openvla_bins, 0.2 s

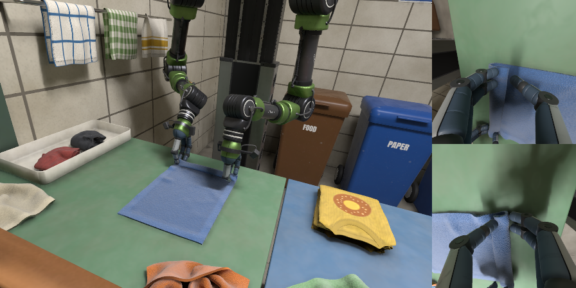R -135 55 914, -13 95 29, 34 -23 91, 19, tips 0 -19 146, 12 18 146, -12 17 147. L 50 102 819, 3 74 67, -37 63 -68, 19, tips 0 19 145, 12 -18 147, -12 -18 147. Base. Camera 1273, 8 -90 -43

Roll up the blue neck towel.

128 128 128 128 128 128 39 128 128 128 128 128 128 128 128 128 130 122 128 106 123 135 38 128 128 128 128 128 128 128 128 128 128 128 128
